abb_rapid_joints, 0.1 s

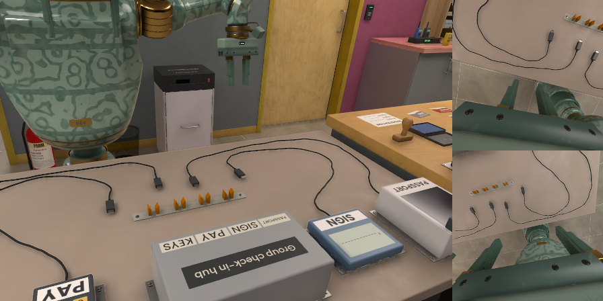R joints 131 5 -90 90 -93 114 -133, 364 46 365, 0 0 -100, 3 -100 0, 110. L joints 78 121 -65 141 126 -94 55, 252 446 212, 18 2 -98, 8 -100 0, 36. Torso joints 336. Base. Camera 1121 55 464, -82 35 -45, 36 93 5
T_ROB_R: MoveAbsJ [131.4,4.8,-89.6,90.2,-93.0,113.6,-132.9], vmax, fine, tool0;
T_ROB_R: g_MoveTo 110.0;
T_ROB_L: MoveAbsJ [78.2,121.1,-65.3,140.9,126.2,-94.2,54.8], vmax, fine, tool0;
T_ROB_L: g_MoveTo 35.8;
Set_torso [335.9];
Set_base [0.0,0.0,0.0];

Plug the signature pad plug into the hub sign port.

T_ROB_R: MoveAbsJ [131.2,4.8,-89.7,90.3,-93.0,113.5,-132.9], vmax, fine, tool0;
T_ROB_L: MoveAbsJ [78.1,113.2,-72.5,141.1,111.6,-86.3,60.9], vmax, fine, tool0;
Set_torso [336.8];
Set_base [0.0,-0.1,0.0];
